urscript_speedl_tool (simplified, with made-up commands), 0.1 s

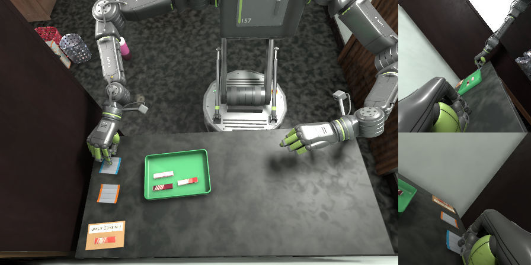R -358 718 266, -14 81 -57, -22 -59 -78, 0, tips 21 44 81, 18 48 125, 6 44 74, -10 40 66, -23 39 60. L 199 686 291, -59 80 -9, 79 60 13, 0, tips 21 -44 80, 18 -48 125, 6 -43 74, -10 -40 67, -22 -39 60. Base. Camera 1512, -8 89 45, 100 9 0

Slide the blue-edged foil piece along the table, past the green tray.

right: speedl(in_tool([0.000, 0.000, 0.000, 0.00, 0.00, 0.00]), a=5)
right: rq_move(255)
right: set_thumb([0.000, 0.000, 0.000])
right: set_index([0.000, 0.000, 0.000])
right: set_middle([0.000, 0.000, 0.000])
right: set_ring([0.000, 0.000, 0.000])
right: set_little([0.000, 0.000, 0.000])
left: speedl(in_tool([0.003, 0.000, -0.003, 0.00, 0.00, 0.00]), a=5)
left: rq_move(255)
left: set_thumb([0.000, 0.000, 0.000])
left: set_index([0.000, 0.000, 0.000])
left: set_middle([0.000, 0.000, 0.000])
left: set_ring([0.000, 0.000, 0.000])
left: set_little([0.000, 0.000, 0.000])
set_base([0.000, 0.000, 0.00])
